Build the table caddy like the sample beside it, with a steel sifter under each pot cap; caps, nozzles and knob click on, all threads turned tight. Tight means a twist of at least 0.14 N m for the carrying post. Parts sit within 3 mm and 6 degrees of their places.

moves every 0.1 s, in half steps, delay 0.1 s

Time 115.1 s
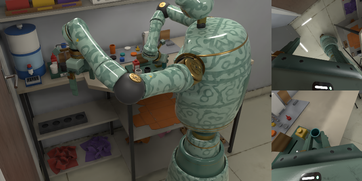C534 R538700624543561567584500445027e538629645 L447645473500600500539500592110e492615422

R508518505484500512500
R508516505486500511500
R506514501490502506500
R503512501
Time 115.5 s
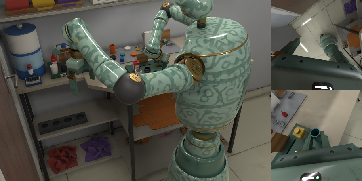C534 R539703625539570560584501445027e545632651 L447645473500600500539500592110e492615422

R501508502
R502504503
R502502503502498499500
R502502503505498497500
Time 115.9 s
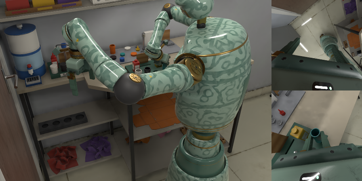C534 R539705625538572558583501445027e546634652 L447645473500600500539500592110e492615422

R499502498512500493500
R497502495515500491500
R496502493514500492500
R497502495509500495500
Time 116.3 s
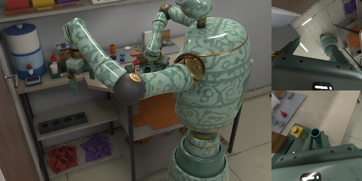C534 R539705625541565564584501445027e541633648 L447645473500600500539500592110e492615422

hold
R502500499502500499500
hold
R500498500
